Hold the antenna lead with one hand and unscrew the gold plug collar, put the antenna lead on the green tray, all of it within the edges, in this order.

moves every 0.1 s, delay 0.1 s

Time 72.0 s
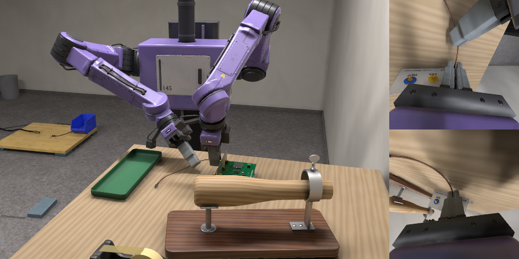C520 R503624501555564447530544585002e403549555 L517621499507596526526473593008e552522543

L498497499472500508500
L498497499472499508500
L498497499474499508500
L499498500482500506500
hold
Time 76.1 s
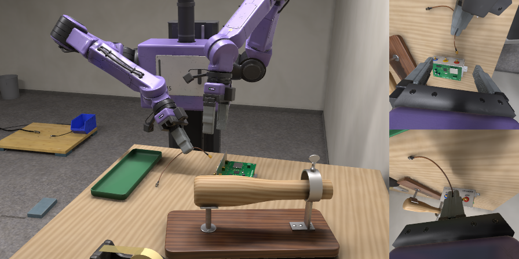C520 R498612502546569444546535581002e403536561 L517596500492598480544522587094e566504570

R490465500516530498500 L525473494503533495500
R490464502517530498500 L524473494504533495500e534515493
R489465502517531497500 L525473494504534494500e530516492
R490466503517531497500 L525474493504533494500
R487469503517531497500 L523477494503530495500
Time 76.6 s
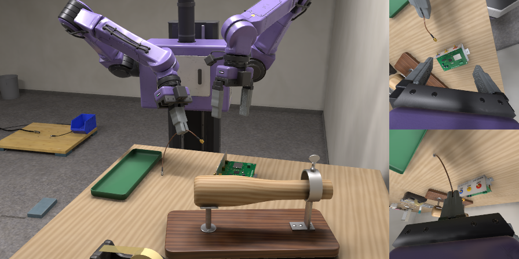C520 R493598502525580446578516560002e409525566 L527584498492599488581513557094e582509568

R482472504517530497500 L520480495503526496500
R476478505517530498500 L516484496502520497500
R471484505517530498500 L512487497501515497500
R466490505517531498500 L507492498501509498500
R461495505517531497500 L503496499
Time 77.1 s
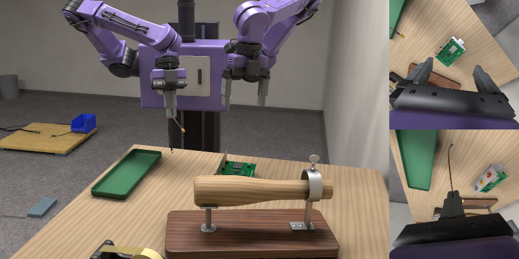C520 R485588503507592460597503522002e412520569 L535577496494600494596508528094e588513567

R455500505517531497500
R452503506517530498500
R454505505516528498500
R460505505514524498500
R468505504511519499500
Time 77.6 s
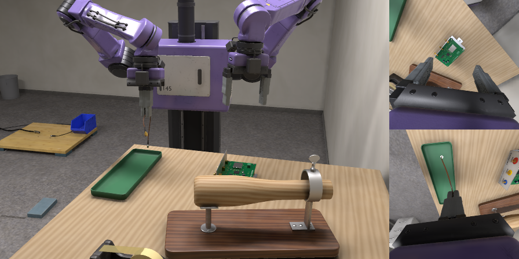C520 R466588505498598482598498479002e407521571 L535576496495600495596507526094e588513566

R477503503508514499500
R486502502505509500500
hold
hold
hold
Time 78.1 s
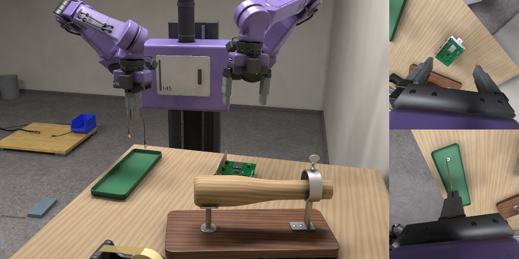C520 R459589506497600492593500463002e404522572 L535576496495600495596507526094e588513566

hold
hold
hold
hold
hold
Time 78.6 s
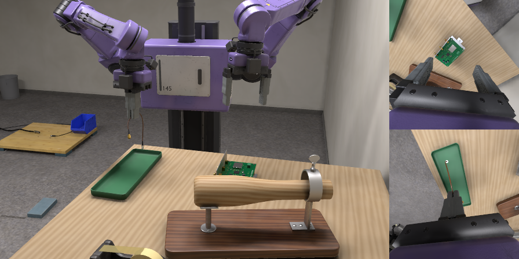C520 R459589506497600492593500463002e404522572 L535576496495600495596507526094e588513566

hold
hold
hold
R500510501
R500520501
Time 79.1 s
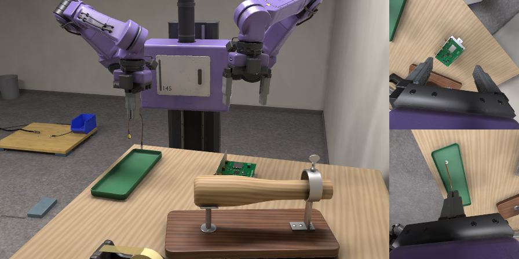C520 R459589506497600492593500463002e404522572 L535576496495600495596507526094e588513566

R497532496499500500500
R494537488498499501500
R490537477497499501500
R488533469496500501500
R486531463495500501500
